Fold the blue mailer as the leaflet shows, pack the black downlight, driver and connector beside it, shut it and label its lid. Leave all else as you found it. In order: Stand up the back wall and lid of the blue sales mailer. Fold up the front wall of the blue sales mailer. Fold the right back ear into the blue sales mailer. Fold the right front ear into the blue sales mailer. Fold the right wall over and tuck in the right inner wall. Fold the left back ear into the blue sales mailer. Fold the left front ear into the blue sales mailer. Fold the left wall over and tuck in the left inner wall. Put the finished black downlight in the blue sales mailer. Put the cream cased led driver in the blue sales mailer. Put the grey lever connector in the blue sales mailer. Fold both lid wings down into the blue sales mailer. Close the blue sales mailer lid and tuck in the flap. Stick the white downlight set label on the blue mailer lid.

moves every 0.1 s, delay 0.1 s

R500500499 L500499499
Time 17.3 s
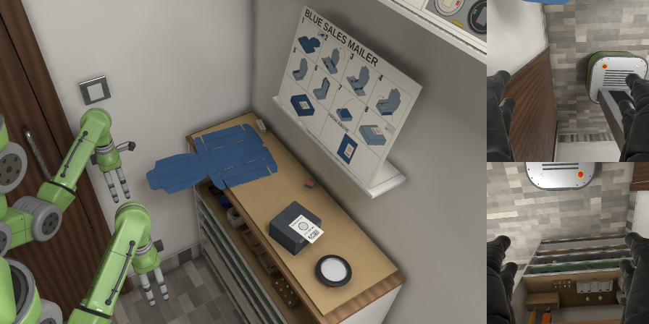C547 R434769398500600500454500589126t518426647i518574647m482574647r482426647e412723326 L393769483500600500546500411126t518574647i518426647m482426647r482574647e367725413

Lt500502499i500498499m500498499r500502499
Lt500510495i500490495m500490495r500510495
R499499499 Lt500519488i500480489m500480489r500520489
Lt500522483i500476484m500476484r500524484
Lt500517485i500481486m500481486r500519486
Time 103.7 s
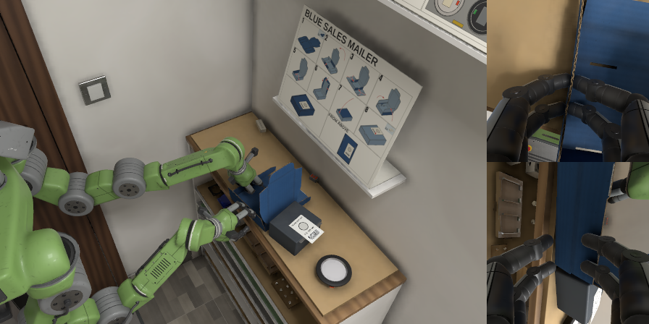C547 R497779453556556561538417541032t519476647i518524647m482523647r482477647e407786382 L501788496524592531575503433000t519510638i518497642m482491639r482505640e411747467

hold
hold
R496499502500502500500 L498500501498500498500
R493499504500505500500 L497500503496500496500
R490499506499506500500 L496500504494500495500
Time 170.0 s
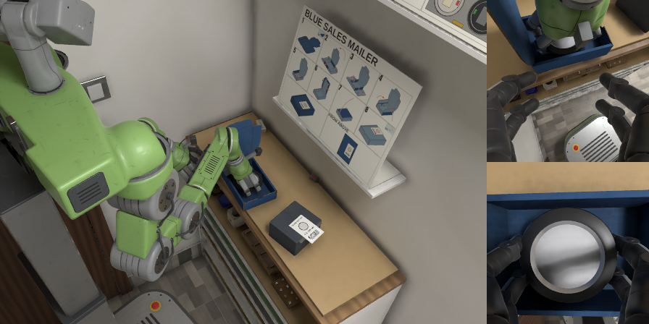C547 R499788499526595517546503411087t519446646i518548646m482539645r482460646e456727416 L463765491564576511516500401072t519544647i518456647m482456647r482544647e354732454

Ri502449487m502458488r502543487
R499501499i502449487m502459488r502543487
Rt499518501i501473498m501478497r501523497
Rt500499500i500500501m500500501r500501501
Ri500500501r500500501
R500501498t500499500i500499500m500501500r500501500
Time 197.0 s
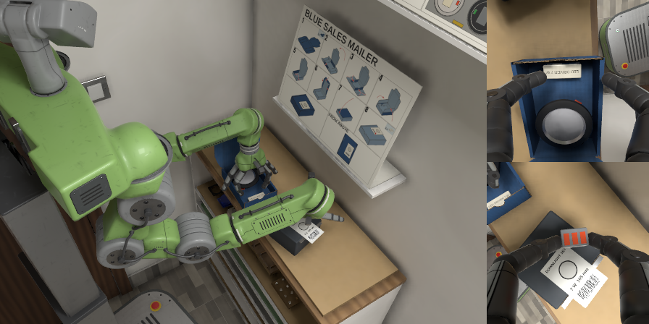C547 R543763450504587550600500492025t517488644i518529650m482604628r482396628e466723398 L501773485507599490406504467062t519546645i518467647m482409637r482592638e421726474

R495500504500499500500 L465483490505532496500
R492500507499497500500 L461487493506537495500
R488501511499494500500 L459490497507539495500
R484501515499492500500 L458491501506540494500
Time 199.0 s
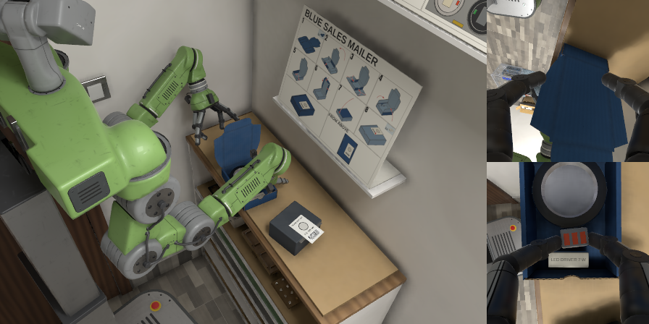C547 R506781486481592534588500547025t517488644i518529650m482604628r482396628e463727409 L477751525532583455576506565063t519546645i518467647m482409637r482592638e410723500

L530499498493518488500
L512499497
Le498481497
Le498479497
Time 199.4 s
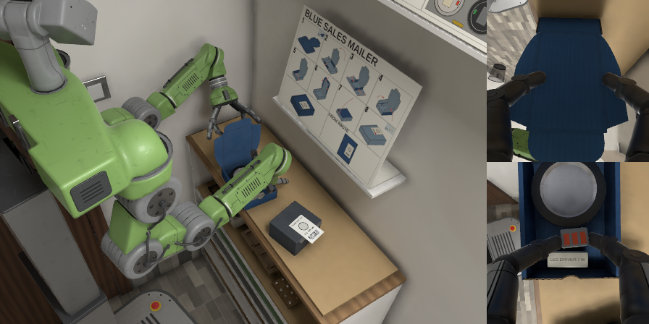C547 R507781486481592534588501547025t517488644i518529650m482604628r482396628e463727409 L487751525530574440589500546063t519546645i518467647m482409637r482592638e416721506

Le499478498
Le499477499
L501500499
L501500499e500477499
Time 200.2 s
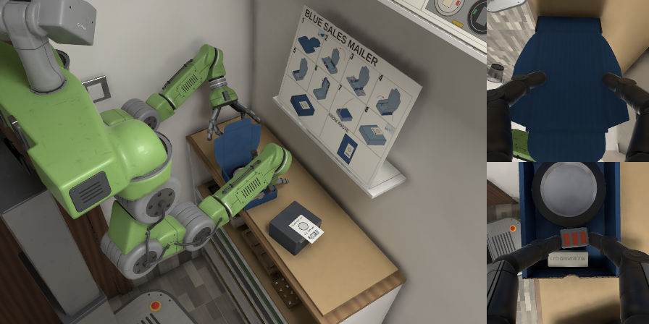C547 R507780486481592535588500547025t517488644i518529650m482604628r482396628e463727409 L487751524531575441588500547063t519546645i518467647m482409637r482592638e416721505

R499510499 Lt500519502i500462500m500517509r500483508
R500520499 Lt500531499i500456497m500511506r500488505
R500524499 Lt500533494i500455491m500503500r500497500
R500519499 Lt500528488i500470487m500490492r500511492
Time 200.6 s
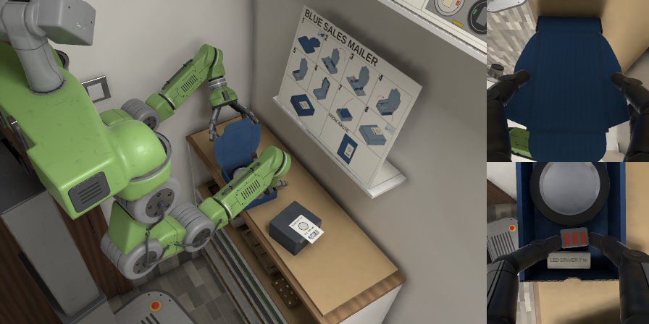C547 R506784486481592535588501547025t517488644i518529650m482604628r482396628e463728409 L487751524531575441588500547109t519564647i518439649m482419643r482580643e416722505

R499511499 Lt500516491
R499504499500500499500
hold
R499499499
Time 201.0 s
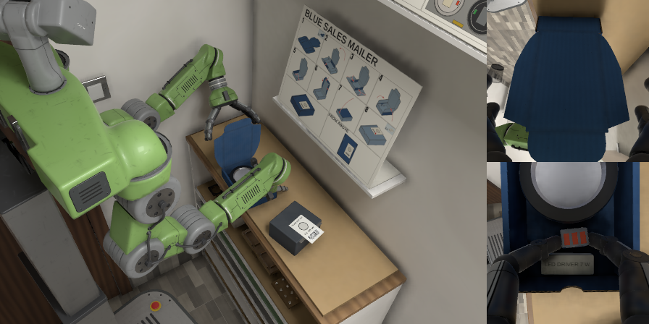C547 R507790486481592534588500547025t517488644i518529650m482604628r482396628e463730409 L487751524531575441588500547126t519591636i518410637m482410636r482590636e416721505

hold
hold
Rt500495500i500503499
hold
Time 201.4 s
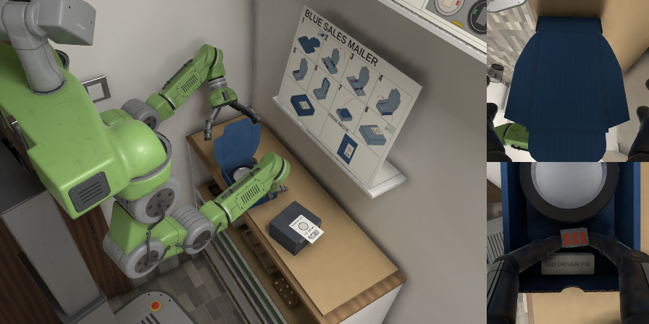C547 R507790485482592534588500547025t517488644i518529650m482604628r482396628e463730409 L487751524531575441588500547126t519591636i518409636m482409635r482591635e416721505

hold
Rt501495499
Rt501498500i500501499
Rt501501500i500502499
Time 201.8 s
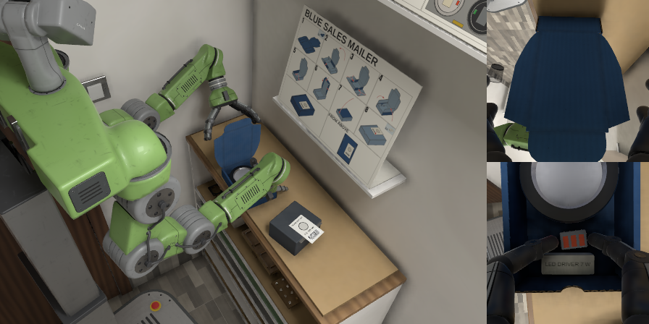C547 R507790485482592534588500547035t518481644i518531648m482604628r482396628e463730409 L487751524531575441588500547126t519591636i518409636m482409635r482591635e416721505

Rt500503500
Ri500501499
hold
Rt500501499
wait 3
R500488498t500497502 Lt499496503i500504503m500502502r500497503
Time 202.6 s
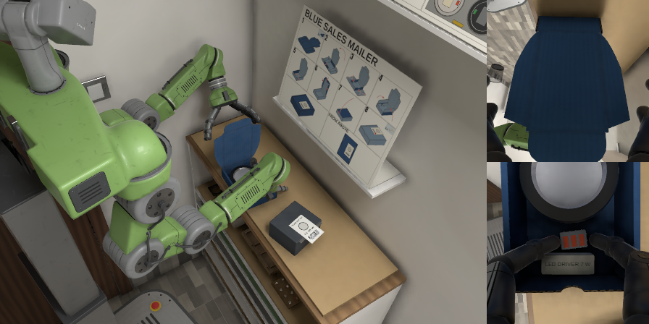C547 R507790485482592534588500547032t518484643i518533647m482604628r482396628e463730409 L487751524531575441588500547126t519591636i518409636m482409635r482591635e416721505

R501476496501500500500 Lt499491507i500510507m500508506r500491507
R502469495505500502500 Lt500487508i500514509m500511508r500487509
R502471495509500505500t500499501 Lt500487508i500513508m500512508r500485509
R502473496513500507500 Lt500489505i500513505m500512507r500485506
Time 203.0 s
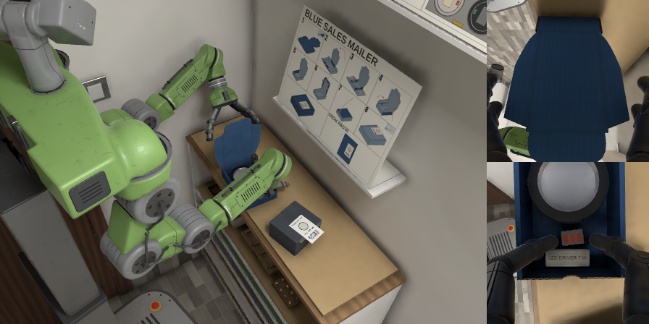C547 R507782485481591537589500546035t518482645i518533647m482604628r482396628e463728408 L487751524531575441588500547126t518582642i518417642m482415640r482584641e416721505

R502475498516500509500 Lt500493502i500512502m500513504r500487503
R499477503520500511500 Lt500494500i500503501m500511502r500496501
R497479509524500512500 Lt500496500i500503500m500504501r500497500
R494481514526500513500 Lt500497500i500502500m500502500
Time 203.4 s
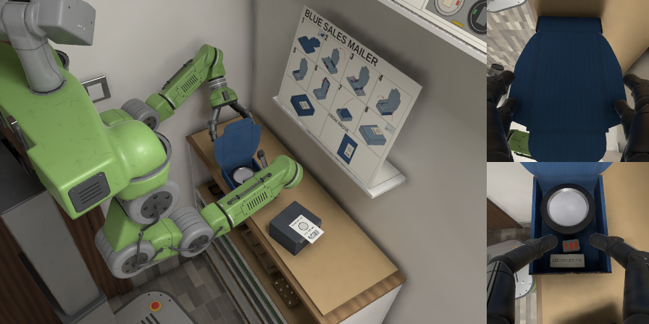C547 R507770485469575559589500546036t518481645i518533647m482604628r482396628e463727404 L487751524531575441588500547124t518569647i518430647m482432647r482569647e416721505

R491483519528500514500 Lt500498503i500517503m500515503r500484503
R486484527528500514500 Lt500502500i500501500m500502500r500499500
R483486532526500514500 Lt500495501i500507501m500506501r500494501
R487491523517500509500 Lt500486501i500516502m500515502r500484502
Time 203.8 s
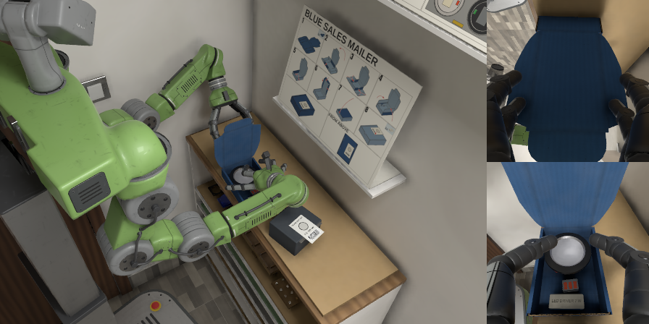C547 R503762495458541581588500547036t518481645i518533647m482604628r482396628e464731404 L487751524531575441588500547114t518568648i518438648m482438648r482562648e416721505

R494496509 Lt500500499i500496499m500497499r500504499
Li500490498m500491498r500509498
R498499499501500500500 Lr500513497
hold
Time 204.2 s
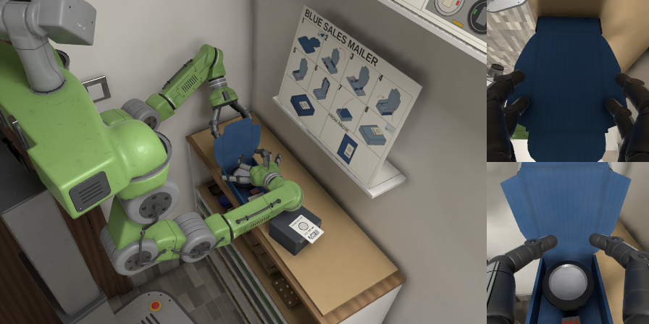C547 R501760500456530584589500546036t518481645i518533647m482604628r482396628e464732404 L487751524531575441588500547110t518564648i518439648m482439648r482561648e416721505

hold
hold
hold
R499500500
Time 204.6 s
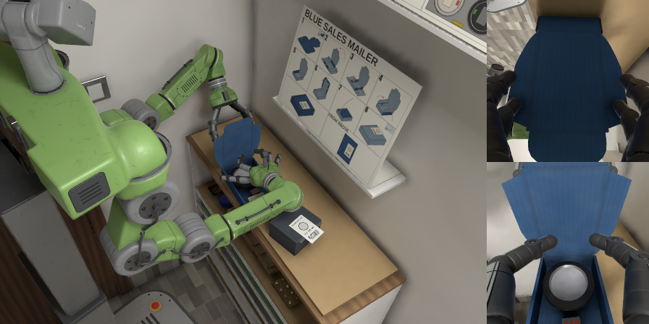C547 R500760500456529585589500547036t518481645i518533647m482604628r482396628e464732404 L487751524531575441588500547118t518567647i518433647m482433647r482567647e416721505

R498500500
hold
hold
hold
R499499499t500502500i500487500m500490508r500510508
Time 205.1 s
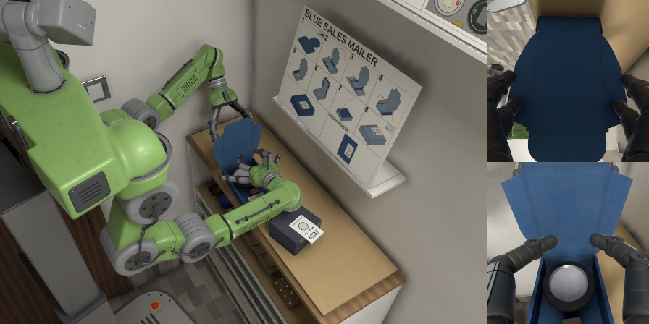C547 R500761500456530585588500547036t518481645i518533647m482604628r482396628e464732404 L487751524531575441588500547118t518567647i518433647m482433647r482567647e416721505

Rm500483513r500517513
Ri500488500m500482513r500517513
Rm500482511r500518511
Rm500481510r500519510
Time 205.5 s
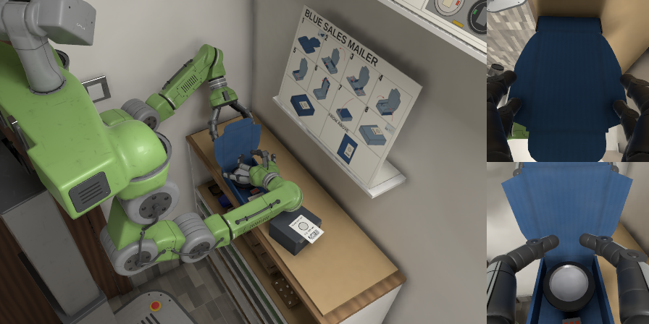C547 R500761500456530585589500547021t518483645i518520647m482587640r482412640e464732404 L487751524531575441588500547118t518567647i518433647m482433647r482567647e416721505

Rt500499500m500480508r500520508
Rt500498501m500480507r500520507
Rt500498501m500480505r500520505
Rm500479504r500521504
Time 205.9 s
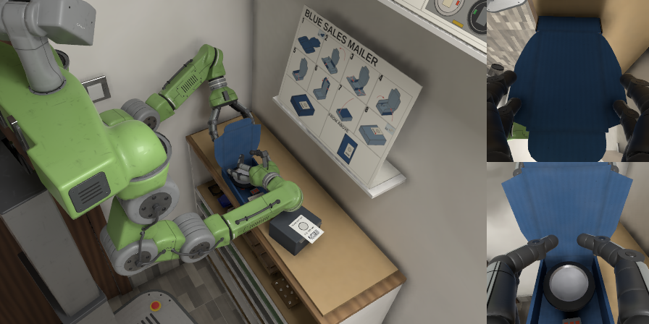C547 R500761500456530585589500547021t518481646i518519647m482561651r482439651e464732404 L487751524531575441588500547118t518567647i518433647m482433647r482567647e416721505

Rm500479503r500521503
Rm500479501r500521501
Rm500484500r500517500
Rm500489499r500512499
